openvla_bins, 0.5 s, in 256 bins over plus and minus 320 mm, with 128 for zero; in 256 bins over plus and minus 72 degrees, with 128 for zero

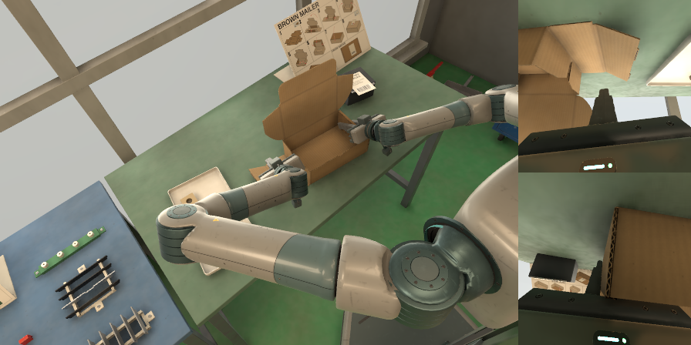R 318 -181 1294, -34 -23 91, -86 48 -20, 13. L 36 -34 1155, -22 -25 95, -84 54 -5, 0. Base. Camera 1869, -13 -57 -81

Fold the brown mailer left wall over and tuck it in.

128 128 128 128 128 128 25 98 145 145 114 152 118 0 128 128 128
